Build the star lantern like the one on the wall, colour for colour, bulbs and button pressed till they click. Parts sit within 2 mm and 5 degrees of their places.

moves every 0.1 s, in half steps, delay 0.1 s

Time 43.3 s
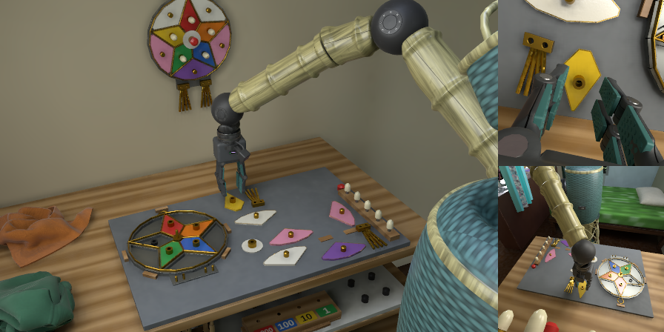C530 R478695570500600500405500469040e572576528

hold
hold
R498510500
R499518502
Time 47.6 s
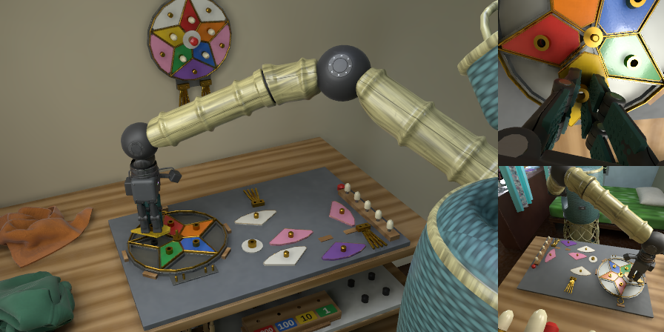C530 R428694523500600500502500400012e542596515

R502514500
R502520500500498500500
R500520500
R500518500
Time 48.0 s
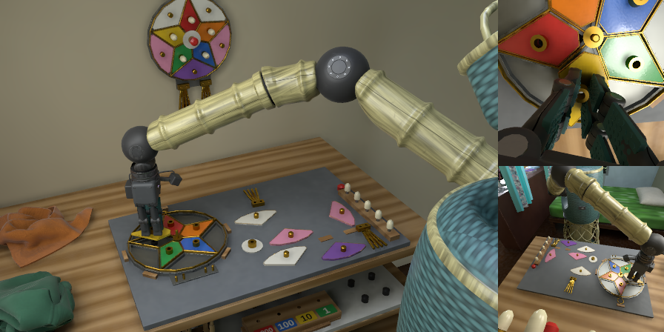C530 R428697523500600500502500400012e542597515

R500516500
R500514500
R500512500
R502510500
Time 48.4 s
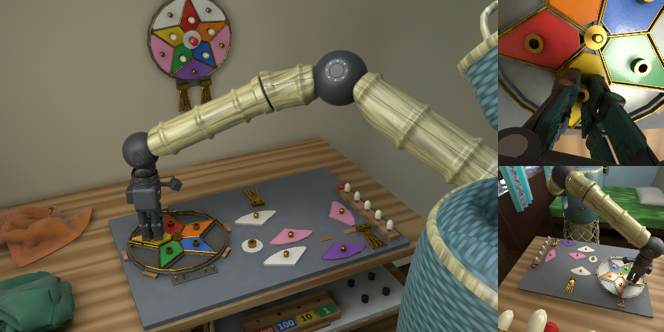C530 R428700523500600500503500400012e541599515

R502512500
hold
hold
R500506500
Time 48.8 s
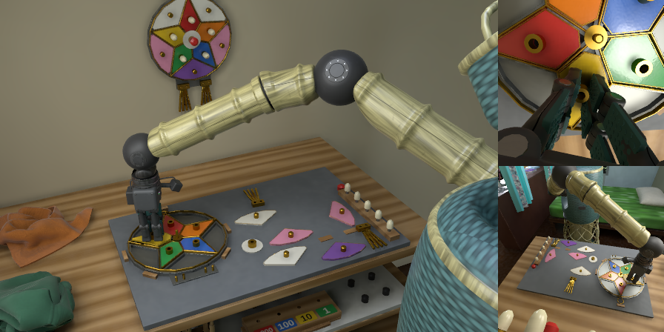C530 R428701523499600501503501400012e541599515

R500498500
R502492500
R502486500
hold
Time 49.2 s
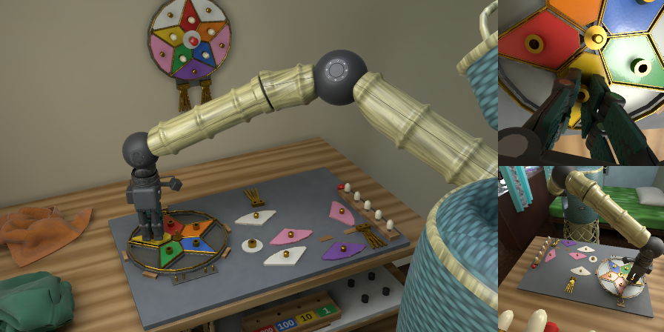C530 R428700523500600500503500400012e541599515

hold
hold
hold
R500498498500498500500
R500500498500496500500
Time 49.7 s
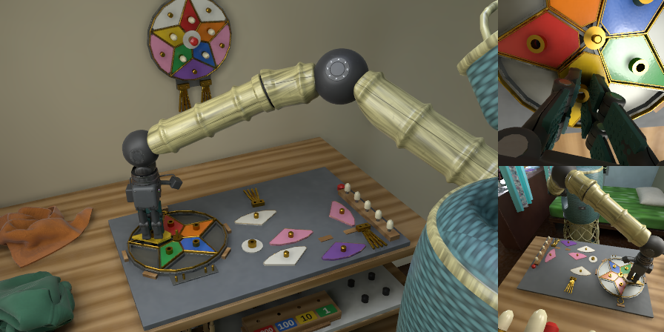C530 R428699523500600500503500400012e541598515

R500506498
R502508500
R502510500
R500510500
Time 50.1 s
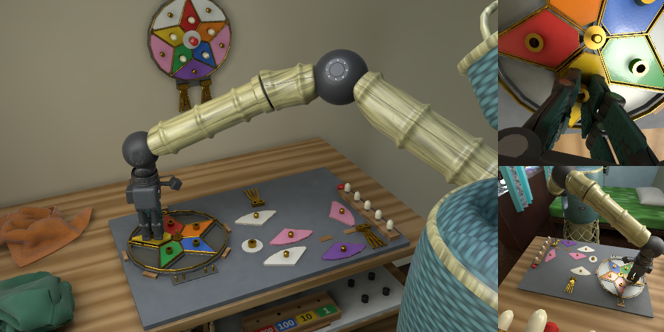C530 R428700523500600500504500400012e541599515

R500510498
R500510500
hold
R500510500
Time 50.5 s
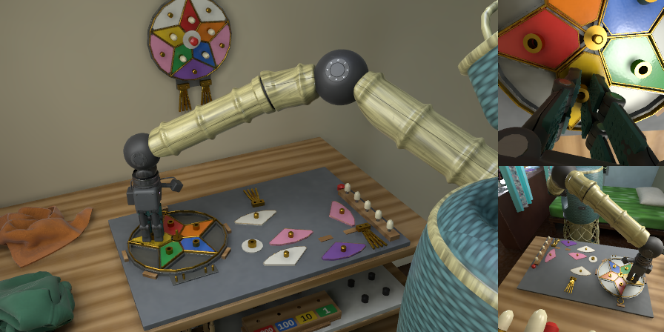C530 R428701523499600500504500400012e541599515

hold
hold
R500504500e497508503
R500496500e499506502
R500490500
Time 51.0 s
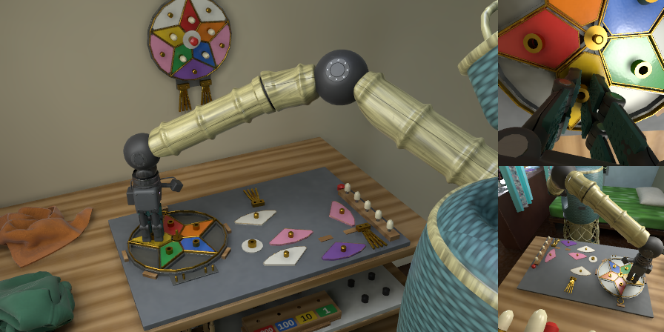C530 R428701523499600500504500400012e541599516

R500486498
R500488498
hold
hold
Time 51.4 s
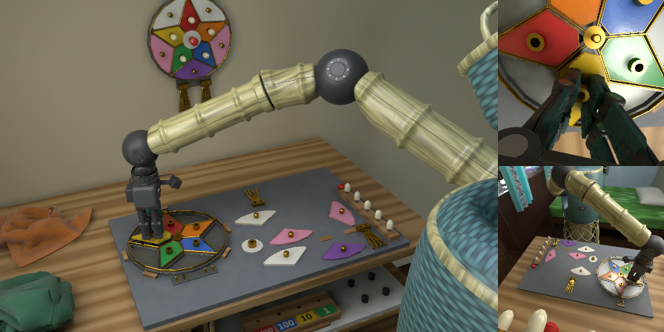C530 R428699523500600500504500400012e541599516

R502500500
R502502500
R502506500
R502508500
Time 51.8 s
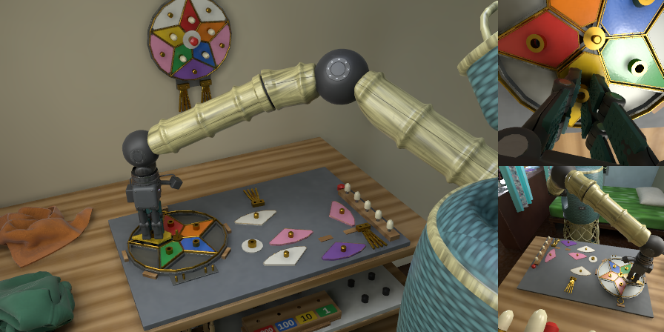C530 R429699523500600500504500400012e542598516

R500510498
R500510498
R500510500
R500510500
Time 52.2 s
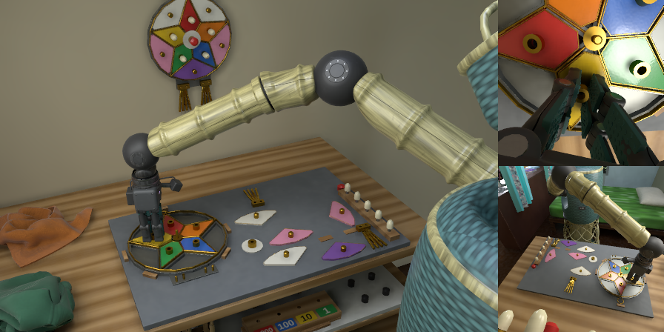C530 R429701523500600500505500400012e541599516

hold
hold
R502504500
R502498500
R502490500
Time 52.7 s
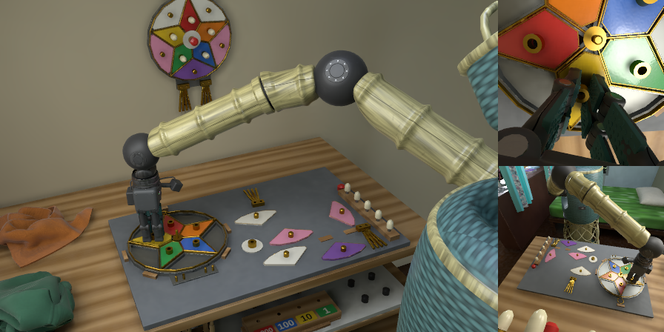C530 R429701523500600500505500400012e541599516

R500486500
R500488500
hold
hold
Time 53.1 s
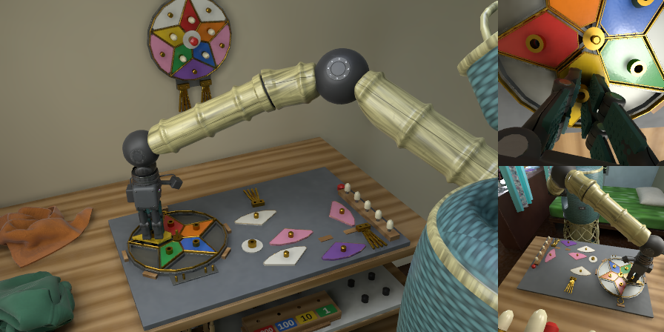C530 R429699523500600500504500400012e542598515

R500500502
R499502502
R500506502
R500508500
R500510500
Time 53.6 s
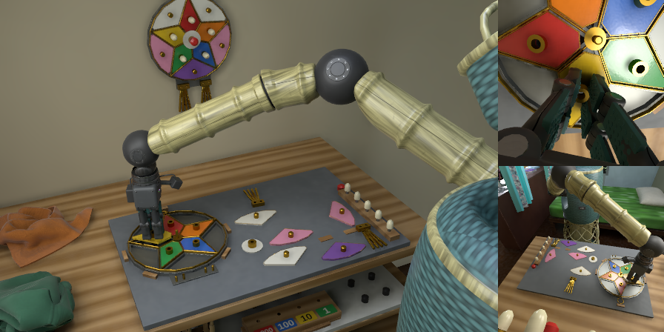C530 R429699523500600500504500400012e541598516

R500510500
R500510500
R500510500
R500512500
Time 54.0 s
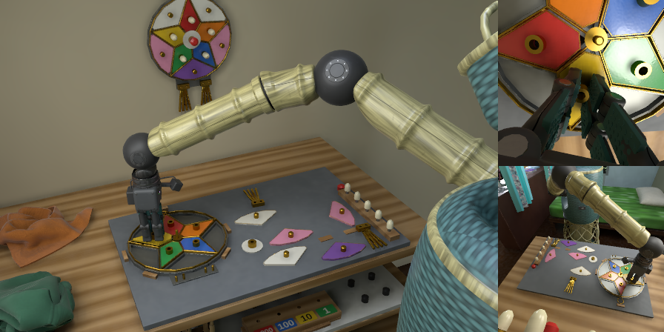C530 R429701523500600500504500400012e541599515

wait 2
R500504500
R500498500
R500492500
R500486500
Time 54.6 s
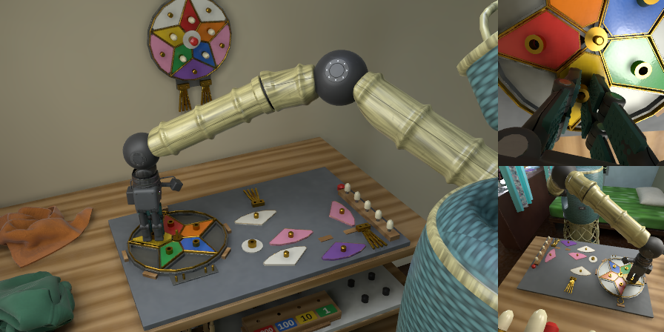C530 R429700523500600500504500400012e541599515

R500488500
hold
hold
R501500498
R501502496500498500500
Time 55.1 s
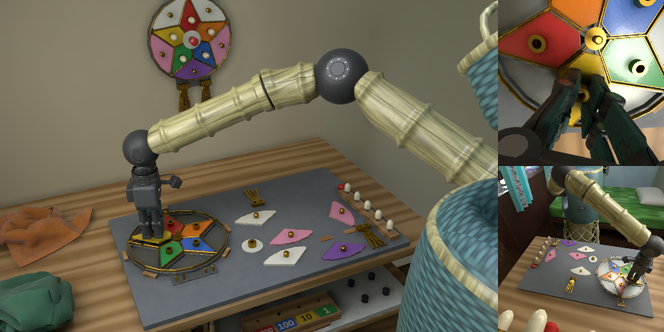C530 R429699523500600500504500400012e541598515

R500504498
R500508500
R500512500
R500512500e499508504
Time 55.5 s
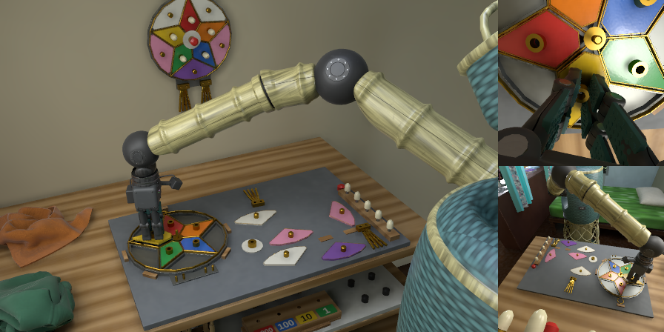C530 R429700523500600500505500400012e541598515

R500510500e499508504
R500508500e499506502
Re496504501
hold
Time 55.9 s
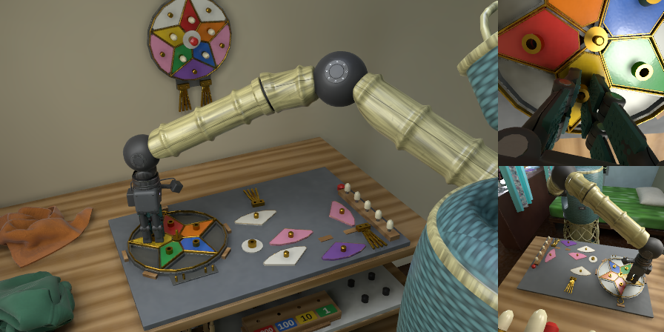C530 R429702523500600500505500400012e541600516

hold
hold
R500502500500500500514
hold
hold
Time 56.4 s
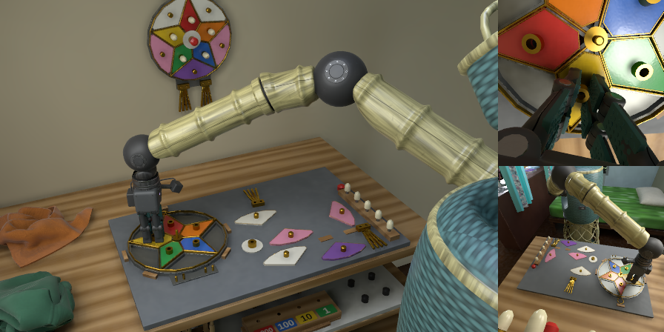C530 R429702523500600500505500400013e541600516

hold
hold
hold
R500486500
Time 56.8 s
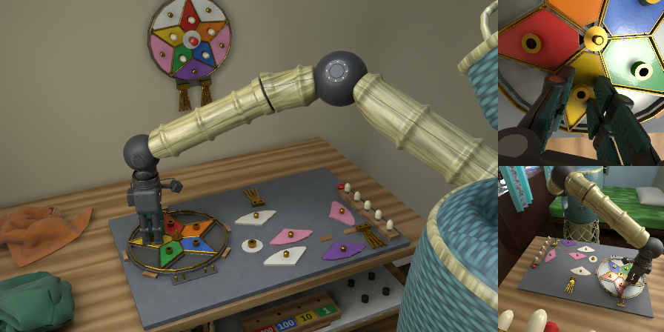C530 R429702523499600500505500400026e541600516

R504468499500500500513
R524458496
R548458493
R572466493500502500500e560438519
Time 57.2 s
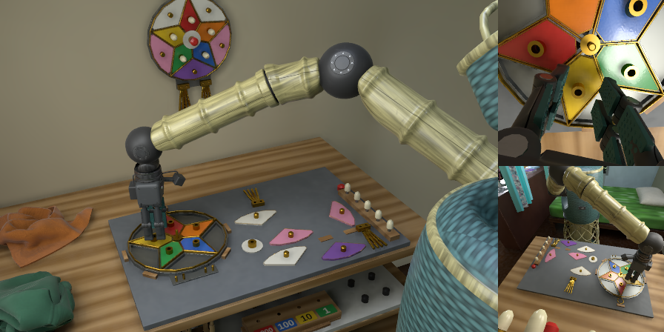C530 R432695523499600500505500400040e544595516

R592476490e571434522
R602486488500502498500e577434521
R606488487500502498500e576438517
R606492487500504498500e576442515
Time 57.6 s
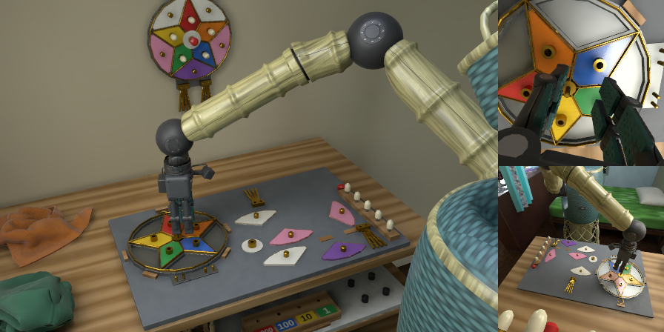C530 R452691521499600501504501400040e558581520

R606494489e575446513
R606496489500504498500e575452511
R604498488
R604498488500504498500
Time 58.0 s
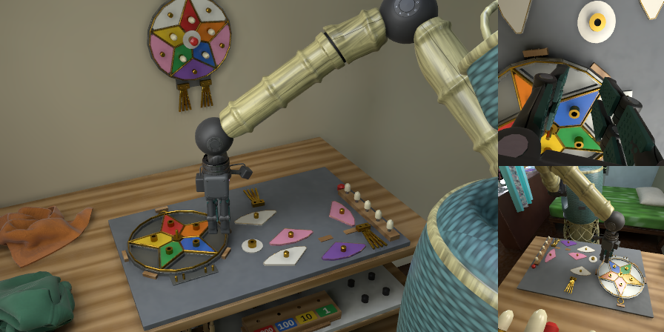C530 R477690518499600501501501400040e579567523

R606498489
R606500489500504498500
R604500490498504499500e577468502
R604502490498504499500e577470502
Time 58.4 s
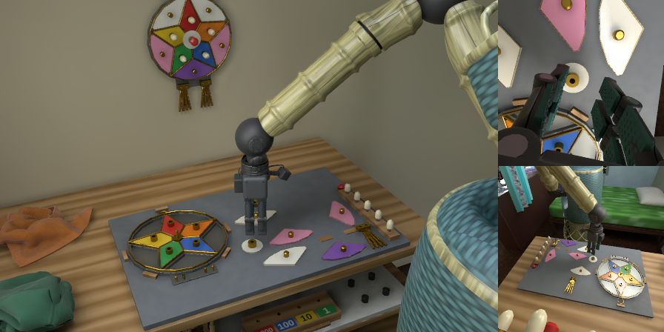C530 R497690516499600501498501400040e590559522

R606502489500504498500e576470498
R606502487e575472495
R604504488500502498500e574474493
R602506490500502498500e572478491
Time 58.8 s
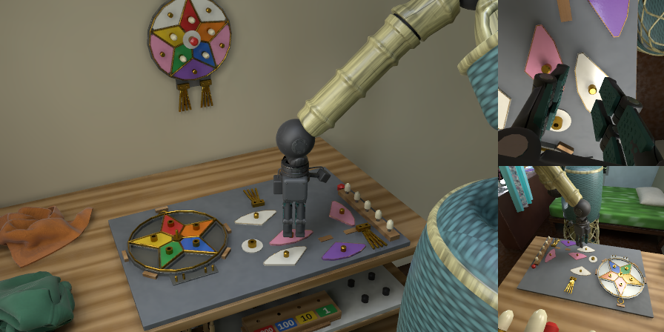C530 R520690514499600500496500400040e607553522

R601508490500504498500e569480490
R588510489e560484492
R574512491e548488493
R558516494e530492495
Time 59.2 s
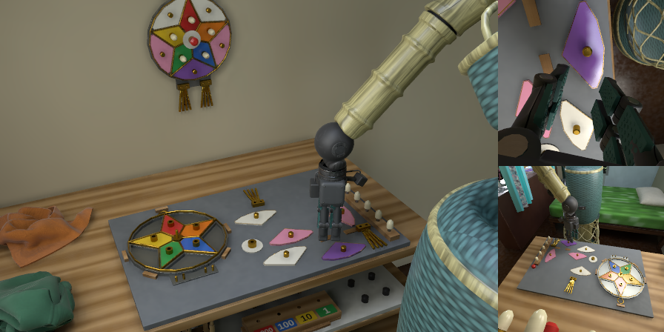C530 R540692512499600500494500400040e622548520

R540518497e514498499
R520512497
hold
hold
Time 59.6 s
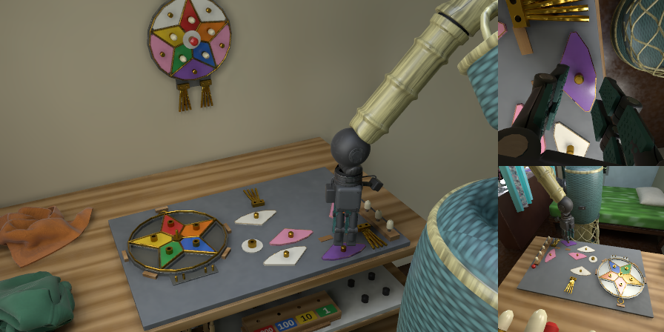C530 R547695512500600500494500400040e627547519

hold
R500510502
R501520504
R501528506
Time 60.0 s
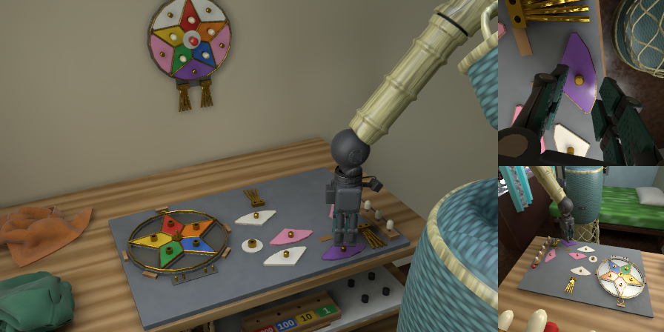C530 R548697512500600500494500400040e626547519

R501530504
R502530501
R502526500
R500518498
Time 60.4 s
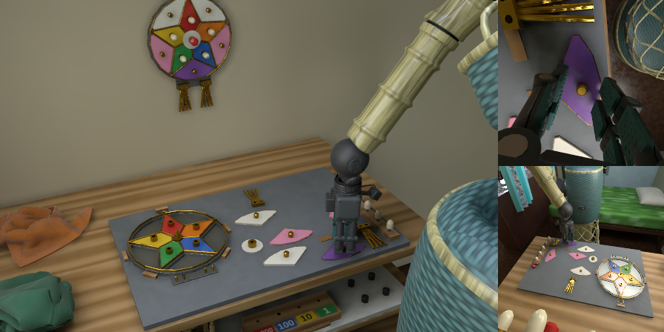C530 R548703513500600500494500400040e620549521

R500510498
R500504500
hold
hold
R498500500500502500460
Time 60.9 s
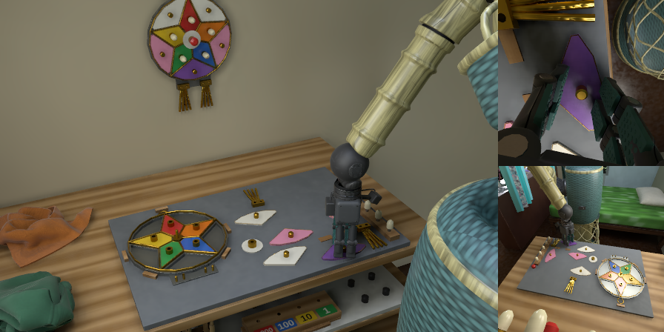C530 R548705513500600500494500400040e617550521

hold
R500500498500500500500
hold
R500500500
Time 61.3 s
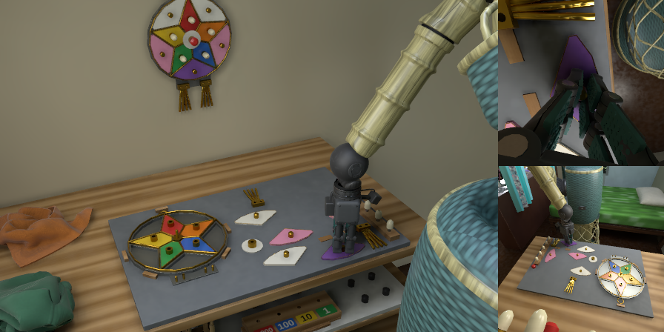C530 R548705513500600500493500400008e617549521

hold
hold
hold
R498484499e521500503
R491466498
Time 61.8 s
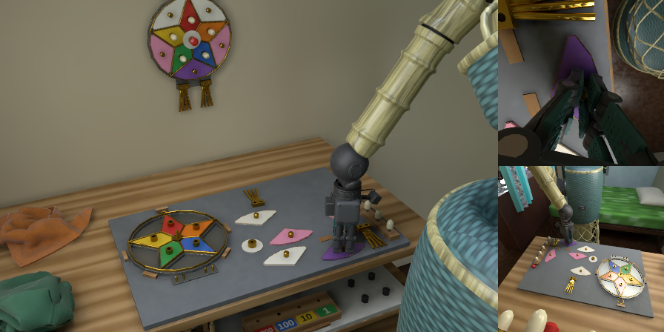C530 R548705513500600500493500400007e617549521

R475456498
R453456495
R428462492
R412470492e452506499
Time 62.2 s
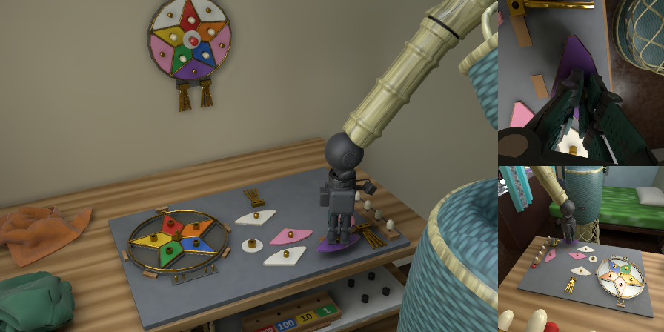C530 R542697512500600500493500400007e621548520

R403478490500502500500e439512502
R399486489
R397490490
R397494490500502502500
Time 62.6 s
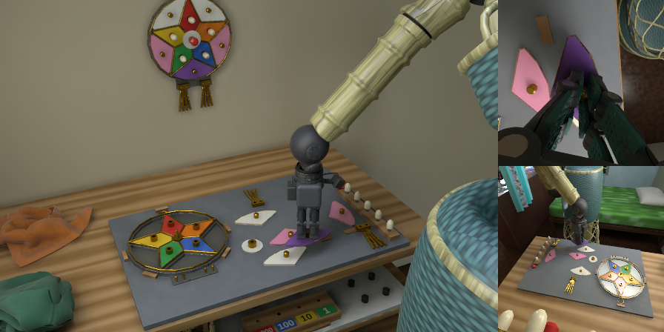C530 R522692510501600500493500400007e608550519

R397496490e425524497
R397498490500502502500
R397500492
R397502490
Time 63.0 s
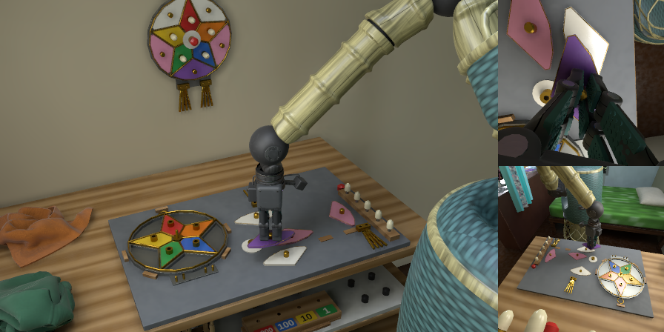C530 R500691507501600500492500400007e591555518

R397502490500502502500e426534491
R397502490
R400504493
R401504491500502502500
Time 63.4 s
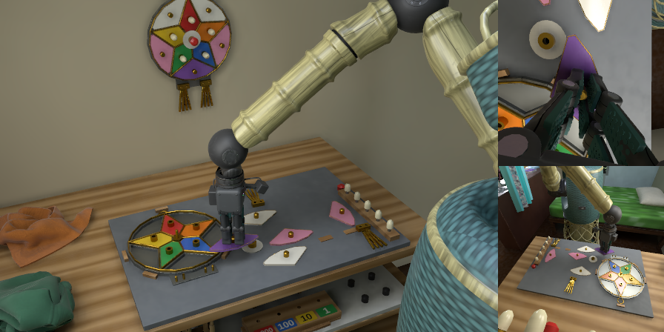C530 R478691505501600500491500400007e575563515

R412508492
R424508493e445540493
R443512495e458534496
R460514497
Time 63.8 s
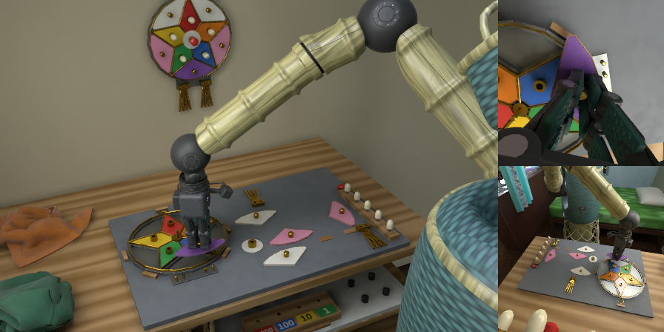C530 R458693503500600500490500401007e560571512

R479510497
hold
hold
hold
